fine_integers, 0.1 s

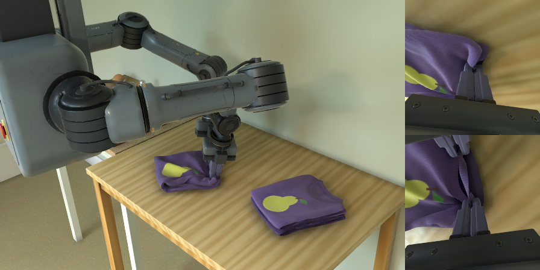R 442 -11 27, -6 24 -97, 90 -40 -15, 5. L 479 78 27, -24 -13 -96, 90 -41 -16, 5. Base. Camera -162 -980 777, 45 76 -47, 85 -53 -5
44208,-1125,2731,-24470,-15562,-1232,482,47884,7802,2665,-25864,-17010,4266,548,0,0,0

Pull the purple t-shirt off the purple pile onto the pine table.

43995,-1064,3631,-24479,-15563,-1174,0,47735,7936,3565,-25867,-16994,4282,468,9,7,-1
